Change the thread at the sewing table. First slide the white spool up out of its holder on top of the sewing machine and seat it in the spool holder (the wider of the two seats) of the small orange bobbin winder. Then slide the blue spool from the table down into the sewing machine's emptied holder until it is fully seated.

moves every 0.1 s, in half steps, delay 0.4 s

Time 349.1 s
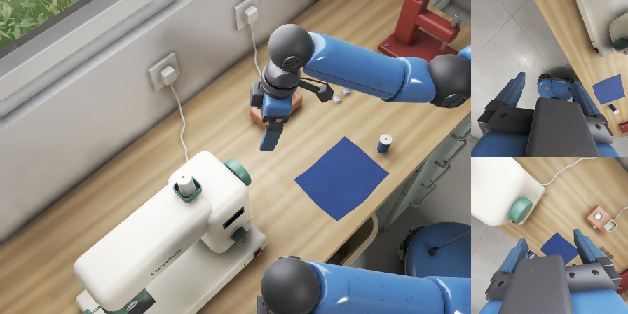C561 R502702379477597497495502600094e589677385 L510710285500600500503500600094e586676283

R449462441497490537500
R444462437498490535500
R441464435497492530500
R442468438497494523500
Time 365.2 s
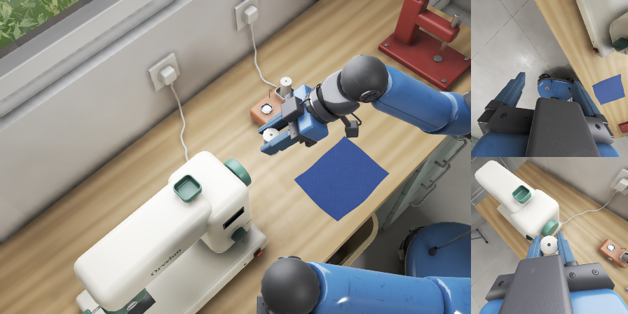C561 R501692364430571494491500600031e607695379 L510710285500600500503500600094e586677283

R412488457499494502500
R423508462
R439526470
R464536482500500500500
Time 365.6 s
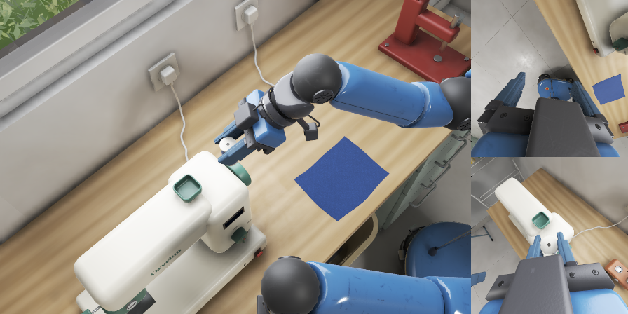C561 R483684355431571488482500598031e591678375 L510710285500600500503500600094e586677283

R487534494
R498522499
hold
hold
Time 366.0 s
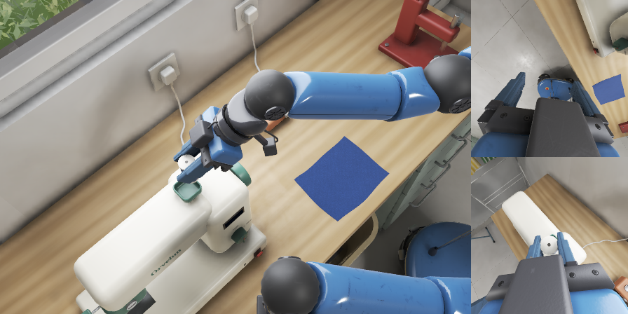C561 R464684345431571485479500598031e581658371 L510710285500600500503500600094e586677283

hold
hold
hold
R502502501
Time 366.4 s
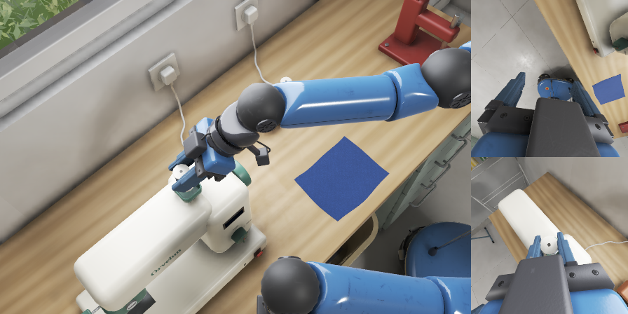C561 R462689344431571485479500598031e580655370 L510710285500600500503500600094e586677283

R502506501
R501508503
R501510503
R502512501
R500510500
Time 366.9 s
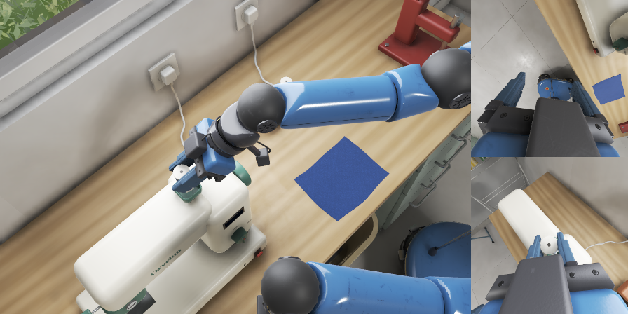C561 R462689344431571485479500598031e580656370 L510710285500600500503500600094e586677283

R500510500
R500510500
R503510499
R503508499
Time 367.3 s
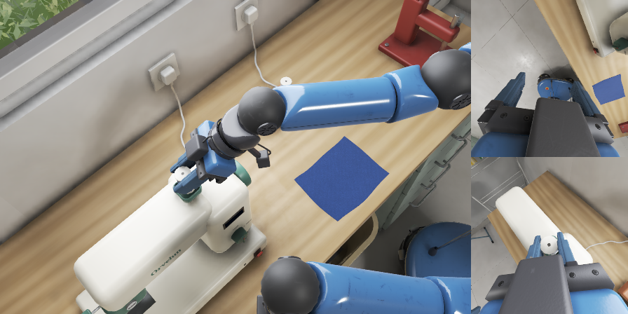C561 R462692345431571485479500598031e581657370 L510710285500600500503500600094e586677283

R500510500
R500510500
R502508501
hold
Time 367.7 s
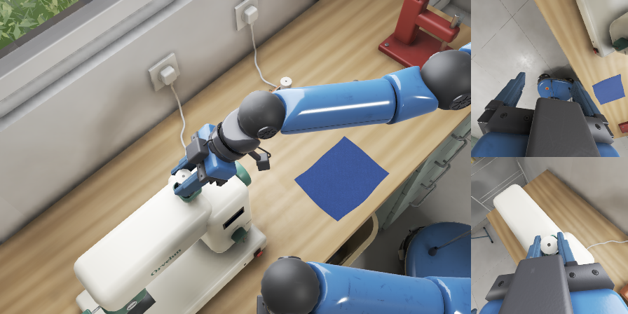C561 R462694345431571485479500598031e581657370 L510710285500600500503500600094e586677283

hold
R500500500500500500500
hold
hold
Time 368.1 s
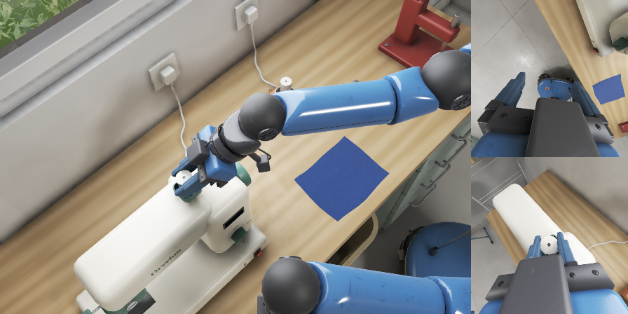C561 R462695345430570485479500598031e581657370 L510710285500600500503500600094e586677283

R500500500
R500500500500500500515
hold
hold
hold
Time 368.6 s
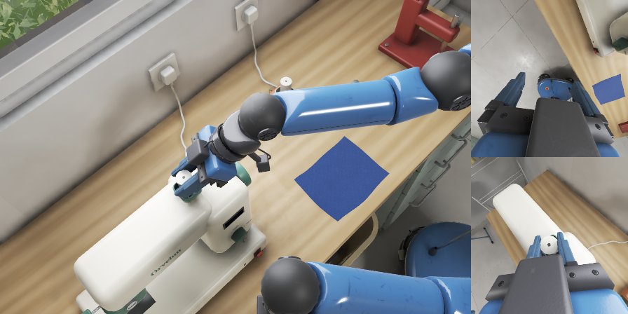C561 R462695345431570485479500598031e581658370 L510710285500600500503500600094e586677283

hold
hold
R502498501
R513490502
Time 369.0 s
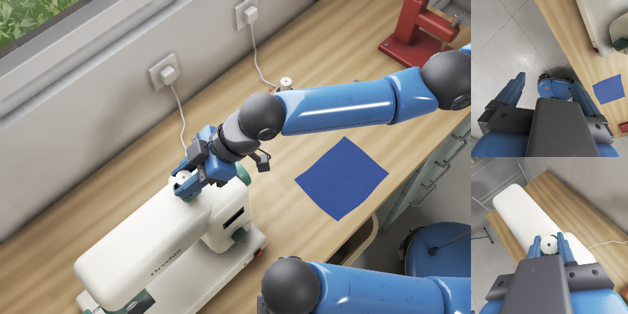C561 R462695345431570485479500598032e581657370 L510710285500600500503500600094e586677283

R524476505501500498540
R542454510501500498540
R556434512500500500540
R563426513500500500540
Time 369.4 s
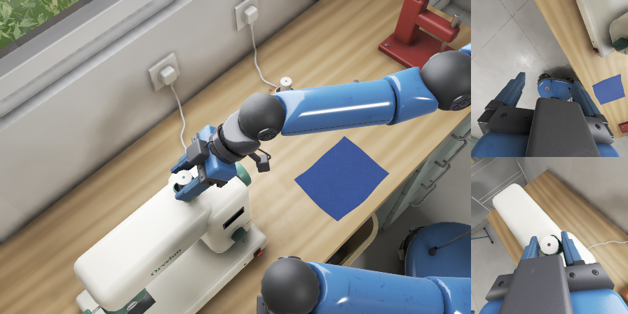C561 R462695345431570485479500598046e581657370 L510710285500600500503500600094e586677283

R559426511500500500530
R545444509
R530464506
R514482503
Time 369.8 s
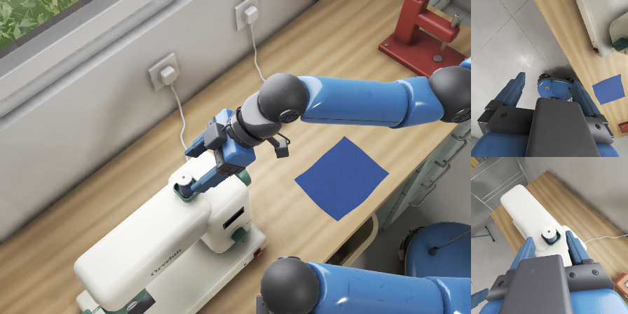C561 R472684347431571485479500598071e586668371 L510710285500600500503500600094e586677283

hold
hold
R500498500
hold
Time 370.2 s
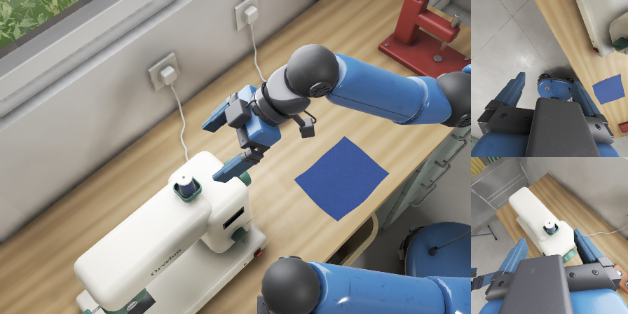C561 R481674349431571485479500598094e589673372 L510710285500600500503500600094e586677283

hold
hold
hold
hold
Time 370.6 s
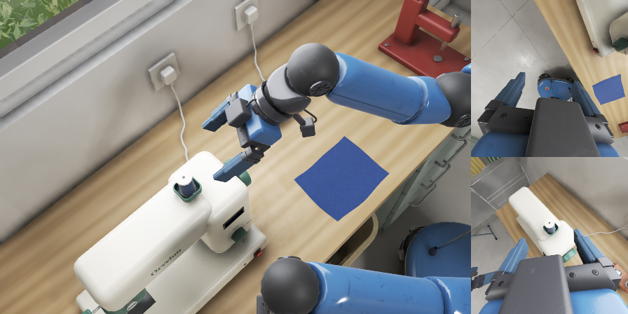C561 R481673349431571485479500598094e588673372 L510710285500600500503500600094e586677283

hold
hold
hold
hold
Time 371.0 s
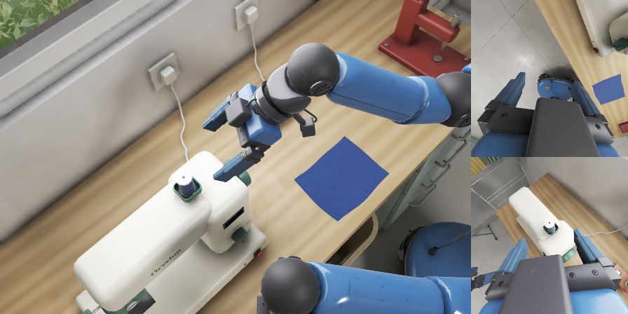C561 R481673349431571485479500598094e588673372 L510710285500600500503500600094e586677283

done
